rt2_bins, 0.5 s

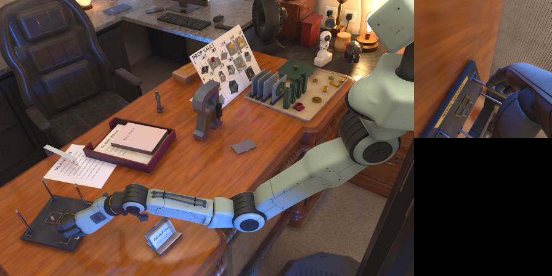R 908 153 91, 74 -51 -43, 48 86 -18, 115, tips 20 -26 140, 27 134 142, 5 142 141, -17 145 136. Base. Camera 267 708 983, 24 -72 -65, -97 -25 -8

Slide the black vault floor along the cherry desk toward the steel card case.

0 81 115 127 131 133 135 0 128 128 128 128 130 128 128 127 130 128 128 128 128 128 127
